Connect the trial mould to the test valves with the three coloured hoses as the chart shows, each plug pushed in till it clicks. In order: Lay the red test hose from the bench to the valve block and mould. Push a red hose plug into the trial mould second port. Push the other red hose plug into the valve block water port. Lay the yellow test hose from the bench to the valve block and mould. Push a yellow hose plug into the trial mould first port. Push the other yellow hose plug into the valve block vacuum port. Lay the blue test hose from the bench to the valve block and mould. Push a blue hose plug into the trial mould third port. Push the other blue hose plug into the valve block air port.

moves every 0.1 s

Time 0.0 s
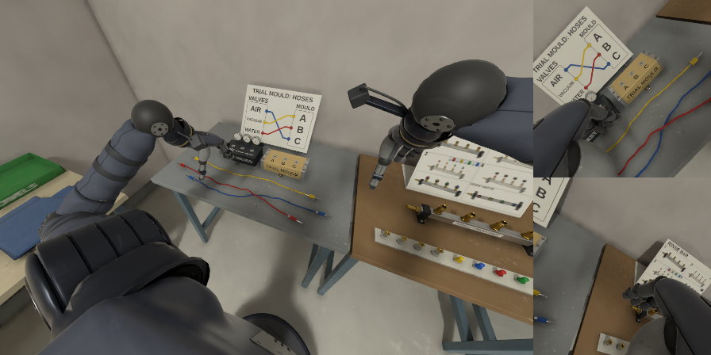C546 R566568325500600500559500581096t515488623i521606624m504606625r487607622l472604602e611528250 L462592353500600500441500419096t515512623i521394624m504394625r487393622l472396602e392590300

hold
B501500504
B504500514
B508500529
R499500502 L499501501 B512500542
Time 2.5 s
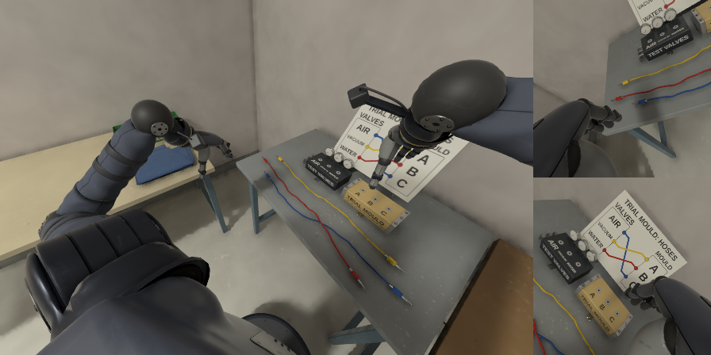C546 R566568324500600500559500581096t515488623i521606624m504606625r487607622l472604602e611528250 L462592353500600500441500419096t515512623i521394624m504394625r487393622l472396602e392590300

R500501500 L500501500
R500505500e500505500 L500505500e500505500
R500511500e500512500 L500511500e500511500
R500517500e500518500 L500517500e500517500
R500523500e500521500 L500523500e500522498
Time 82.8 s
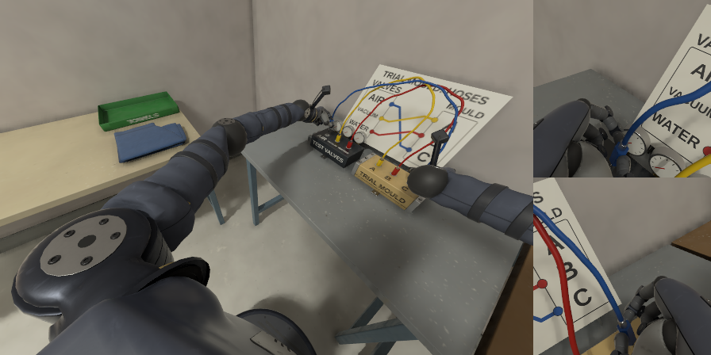C546 R623597352515560579598500482002t517535605i518559607m507545562r490544555l478542550e617549247 L573597426580560495494500400003t518466606i521442607m507454562r490457556l478458551e477563347

hold
hold
hold
R500502499 L498503498
R500505499 L496506496
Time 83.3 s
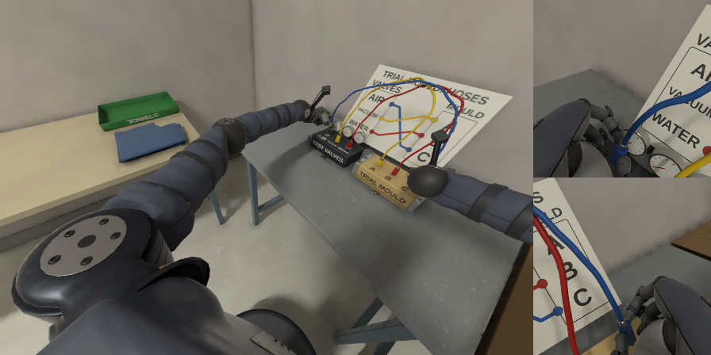C546 R623598352515560579598500482002t517535605i518559607m507545562r490544555l478542550e617549248 L573598426580560495494500400003t518466606i521442607m507454562r490457556l478458551e476563347

R500506499 L497507497
R500504500 L499506500
R500504500 L500506500
R500505499 L500505500
R498506499500500498500 L500505500
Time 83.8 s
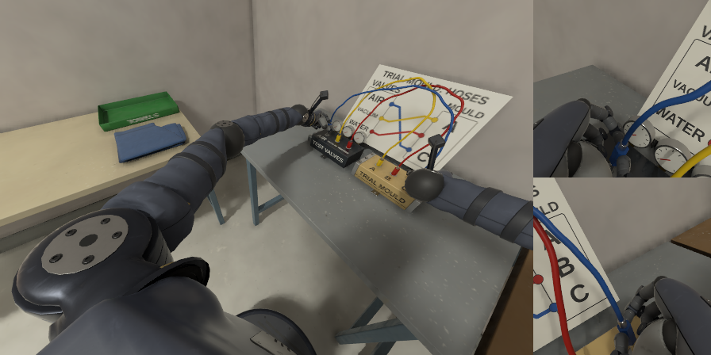C546 R623601352515560579598500482002t517535605i518559607m507545562r490544555l478542550e617550248 L572601425580560495494500400003t518466606i521442607m507454562r490457556l478458551e475564347

R497506500500500496500 L501505500499500501500t503490495
R497506500500500495500 L500506501498500502500
R498506500500500495500 L500506500
L501504499499500501500
Rt501512494i503487491m500500501r500499500 L501503499t502487494i500514492m500501501
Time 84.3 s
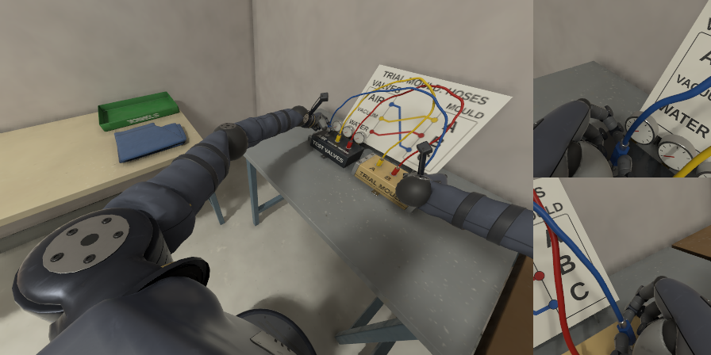C546 R623603352519559579598493482003t517535605i518559607m507545562r490544555l478542550e616552250 L572604426579562494494498400003t520466606i521442607m507454562r490457556l478458551e478566346

Rt501515492i503485489 Lt502485492i501516490
Rt502517491i504482488 Lt503482490i502518488
Rt502519489i504481486 Lt503480488i504520486
Rt502520488i504480485 Lt503479487i505521485
Rt503523486i505478483 Lt503476485i505523483
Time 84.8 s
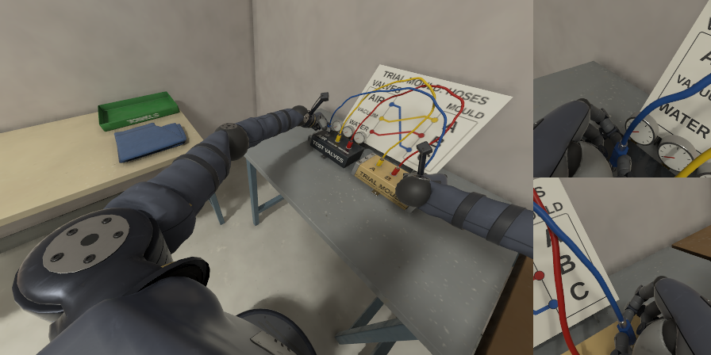C546 R623603352519559579598493482002t518535605i519559607m507545563r490543556l478542551e616552250 L572604426579562494494498400002t519466605i518441607m507455563r490457556l478458551e478566346

hold
Lt503477486
Li505523482
R499503500 L500504499
R500508500 L500509499
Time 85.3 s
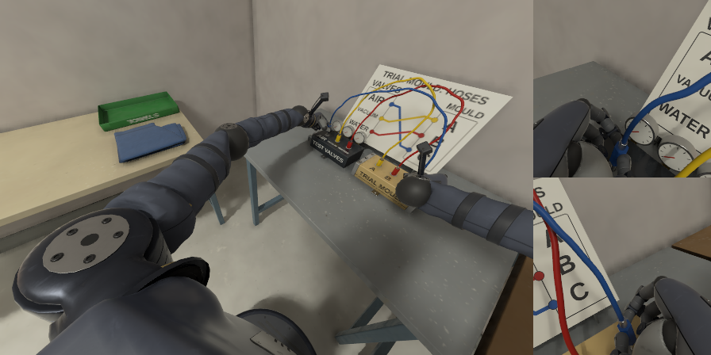C546 R623603352519558579598492482002t518535605i518559607m507545563r490543556l478542551e616552250 L572604426579562494494498400002t519465605i519441608m507455563r490457556l478458551e478566346

R500512500 L500513499
R499515501 L501517499
R500513502t501514493i503485491 L501519500t501486492i503516490
R500510501t500502499i501497499 L501512500t500498499i501503499
R500506500t499498500i499501500 L500509500t499501500i500499500
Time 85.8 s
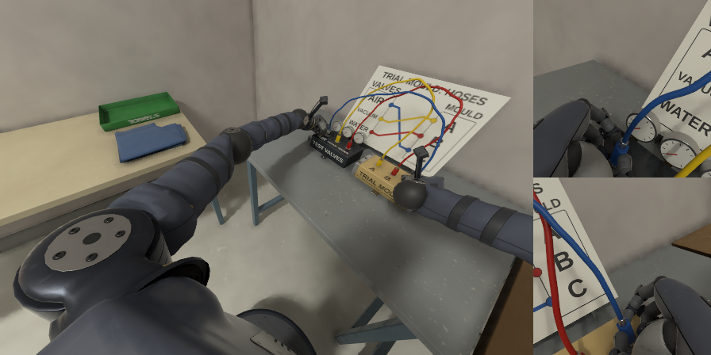C546 R623606353519558579598492482002t519535605i519559607m507545563r490543556l478542551e616554251 L573606427579561495494499400002t520465605i519441608m507455563r490457556l478458551e480568346

R500503501t499497501i499502500 L500505500t499503501i500498500
R500498500t499496501i499503500 L500498500t499504501i499497500
R500496500t500496502i500503500 Lt499505502i499494500m500500502r500501501l500501501
R500494500498501500500t500497500i500503500 L500494499500500501500t498505501m500501506r500501502l500501502
R500489499495501501500m500499505r500499502l500499501 L499488499500500504500t498502500i499497500r500502506l501502505
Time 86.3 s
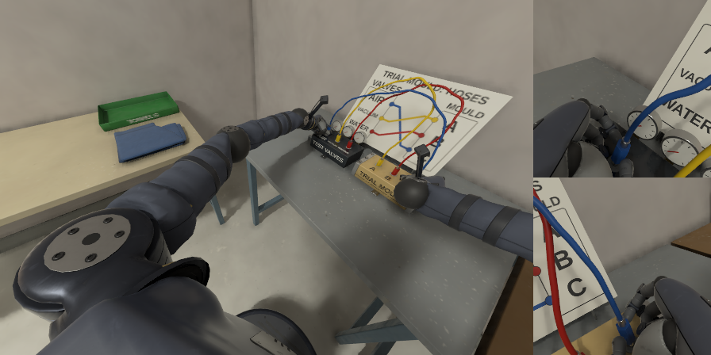C546 R623605352519560578598492481010t518530606i518564607m507545563r490543556l478542551e616553250 L572606425578563494494498400011t519471607i518435608m507456565r490457557l478459552e479567346

R500485499492500501500t499505500i500495500m500499511r500497510l501497509 L499483500501500506500t498495500i500505500m499501509r500502509l501502508
R500485498490500502500t499504501i500495501 L498483500501500508500t499495500i500505500r500502508
R500488498491501502500i500495500e497485503 L499486500500501507500t500496500i501505500
Rt500502500i501495500e498489501 L500492500t501498500i501505500
Ri501495500 L500498500500500501500t500499500i500505500
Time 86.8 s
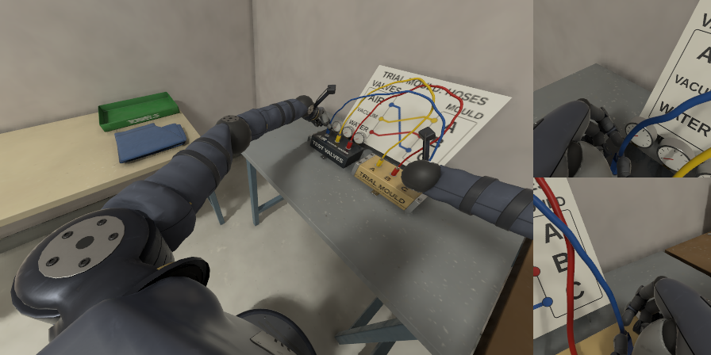C546 R623599351518570569598493482003t517534607i518559608m507544574r490540566l479539559e615546251 L572599426571570494493498400004t518467607i518440608m506457574r490460566l479461560e480560347

Rt500502500i500495500 L500501500t500498500i500505500
R500499500t500503500i500495500 Lt500497500i501505500
Rt500503500i500495499 Lt500497500i501506500
R500501500t500499499i500499499 L500501500t500497500i501506499
Rt501508495i502490494m500500499r500500499l500501499 L500504500t500496499i500501499
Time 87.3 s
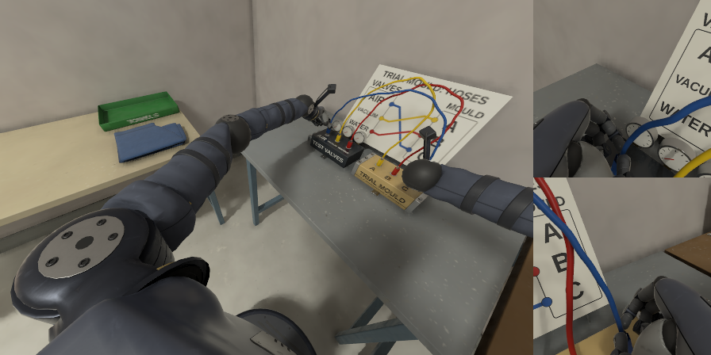C546 R623599351518570569598493482000t517535607i519555609m507544574r490540566l479539559e615546251 L572599426571571494494498400000t518465607i519446609m506457574r490460566l479461560e480560347

R500503501t502519488i504482487m500500497r500500497l500500498 L501508500t500498498i500504497
R501505501t504527481i506475479l501500497 L501514501t501488492i502514491m500500498r500500498l500499498
R501509502m500500497r500500497l501501497 L501521502t502479486i505522484m501500497r500500497l501500497
R502514503m500500497r500500497l501501497 L501526503t503474482i506525479m501500497l501500497
R502520504m500500497 L501529503m500500497r500500497l501500497
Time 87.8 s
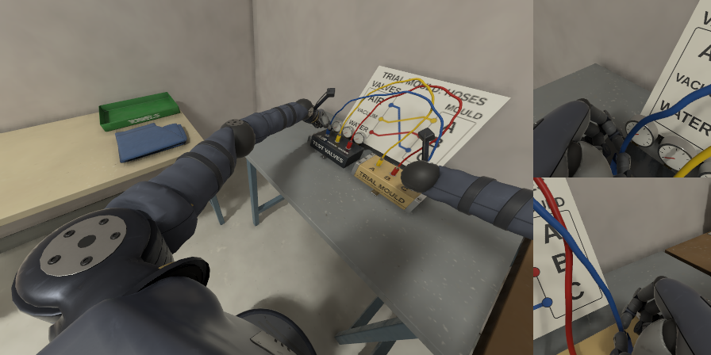C546 R623600353519569570598492481000t519538605i519552607m507544570r490540562l479540556e615547253 L573602427572570495494499400000t519463605i519447607m507457571r490460563l479461557e484563347

R502525505i505477481m500500497r500500497l500500498 L501527503t502476484i505524481m500500497r500500497
R502528502 L500521504m500500497r500500497l500500498
R502525503t503524484m500500497r500501497l500500498 L500522504m500500497r500500497l500500498
R502526502 Lt502476486i505524483m500500497l500499498
Ri505477483m500500497r500501498l500501498 Lm500500497r500499497l500499498
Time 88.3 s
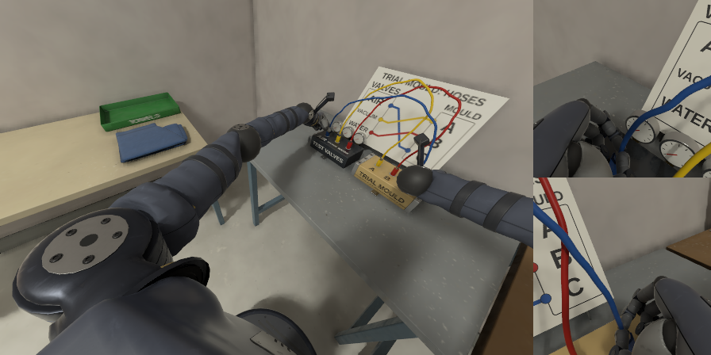C545 R624603354519568571598492481000t519538604i520552606m507544565r490541558l479540553e615550255 L574604428572569495494499400000t520463603i519447606m506457567r491460559l479460554e487565346

Lm500500497l500499498
Lm500499498
Rm500501499r500501499l500501499 Lm500499498r499499499l500499499
R502525502 Lm500499499
R501520501t501518490i503483489m500500501r500501501l500500501 L499517503t501481490i504518488m500500502r500499501l500500501
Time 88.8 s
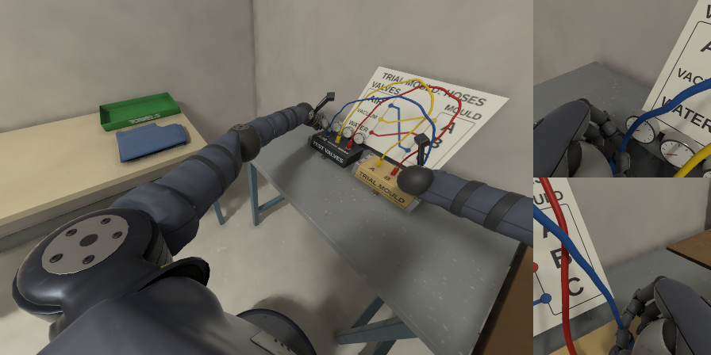C545 R624603354519568570598492481000t519538604i520552606m507545563r490542556l478541551e615550255 L574604428572569495494499400000t520463604i519447606m507456563r490459557l478459551e487565346

R501513501t500505498i501497497m500499506r500499504l501498505 L499511502t499494498i501504497m500500506r500502503l501501504
R501508500t499494502i499509501m499499510r500498508 L498507502t498505503i499492501m500499508r500501506l501502507e489494503
R500502499t498492503i498511502m499499509r500499507l501498506 L498503501t498506504i498490501m500501507
R500499499t498491503i497511502 L498501501t497507504i498489502m500500505r500500503
R501496500m500500502r500500502l500500503 L500496500t498505501i499495501r500500502l500500502
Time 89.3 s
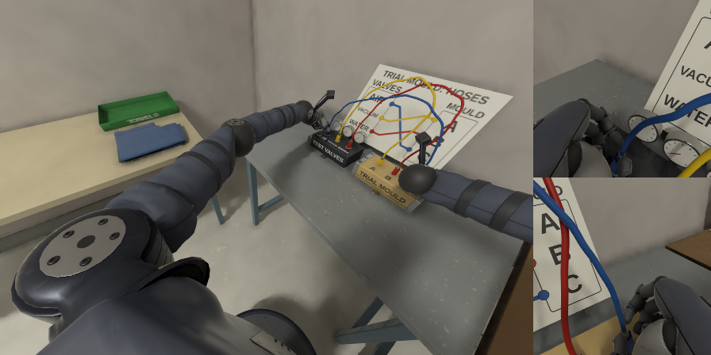C546 R623603351518570569598493482007t518531607i518562608m506543573r490540564l479539558e614548251 L572604426571571494494498400007t518469607i518437608m507456572r490460563l479461558e482562345

R499495496t500499500i500501500r500500502 L496495499i500499500m500500502r500500502
R497492492i500499500 L491492499t500500499i500501500r500500502
R494488486t500501500 L484489499r500500502
R491484479t500496500i500503500 L477484498t500503500i499496500
R488479470t499489500i499512500 L468478498t499511501i498488500
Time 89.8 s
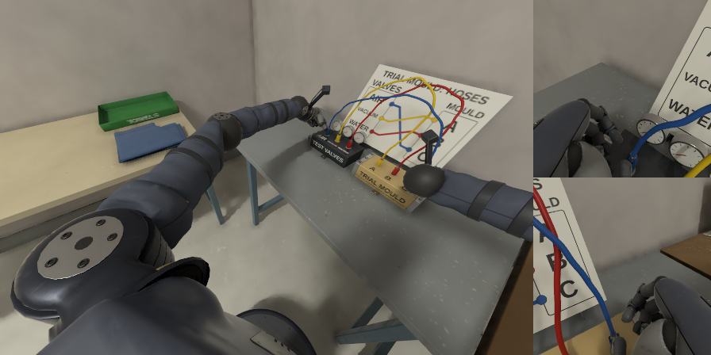C546 R621599347518570569598493481009t518530607i518564608m506543574r490540566l479539559e617545247 L567600426570571494494498400009t517471606i518436608m507456574r490460566l479461559e472559348

R486475463t498488501i498512500 L461474498t499512502i499488500
R485476459t498491501 L456475499t498509500
R485479457t499496500 L454478501t499503499
R486485455i500501500 L452484503t500501499e458492497
R487491453 L453489504e462494496
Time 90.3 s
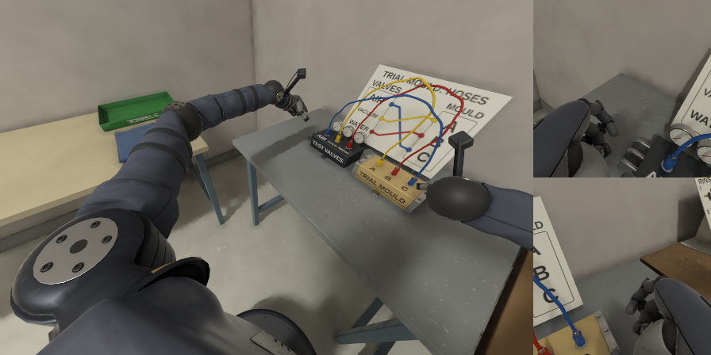C546 R613587324518570569598492482028t516517607i516576608m506543574r490540566l479539559e624537233 L542588426571571494494498400028t515483607i517424608m507456574r490460566l479461560e448553349

R489497458 L458494504
R492501466 L466498504
R495502476 L476500504
R497503483 L484502503
R499502491 L491501501
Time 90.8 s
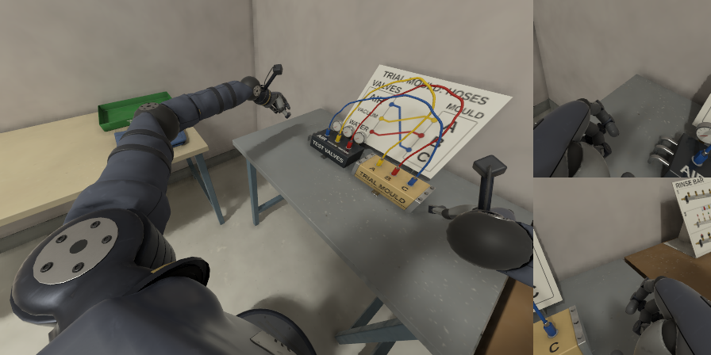C546 R608586307518570569598493482028t516517607i516577608m506543574r490540566l479539559e627537223 L526586428571571494494498400028t516483607i517424608m507456574r490460566l479461560e436553347

hold
R500500500
L500501501
hold
hold
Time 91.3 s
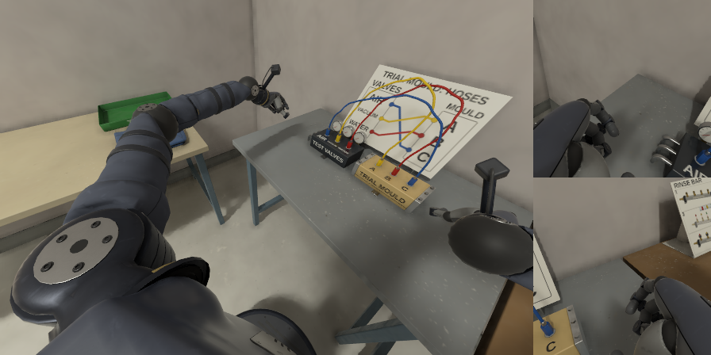C546 R608586306518570569598493482028t516517607i516577608m506543574r490540566l479539559e627537223 L525586429571571494494498400028t516483607i517424608m507456574r490460566l479461560e435553347

hold
hold
hold
hold
hold
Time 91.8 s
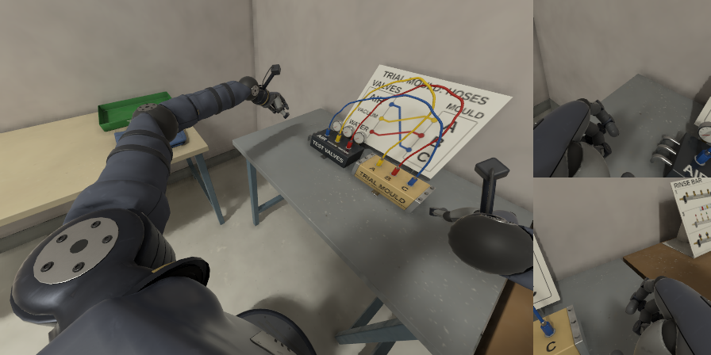C546 R608586306518570569598493482028t516517607i516577608m506543574r490540566l479539559e627537223 L525586429571571494494498400028t516483607i517424608m507456574r490460566l479461560e435553347

hold
hold
hold
hold
hold
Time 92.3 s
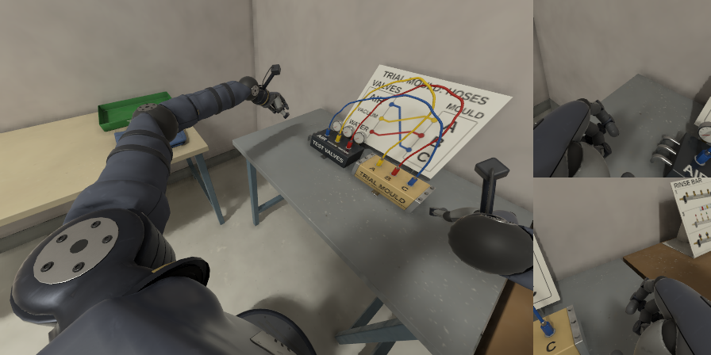C546 R608586306518570569598493482028t516517607i516577608m506543574r490540566l479539559e627537223 L525586429571571494494498400028t516483607i517424608m507456574r490460566l479461560e435553347

done
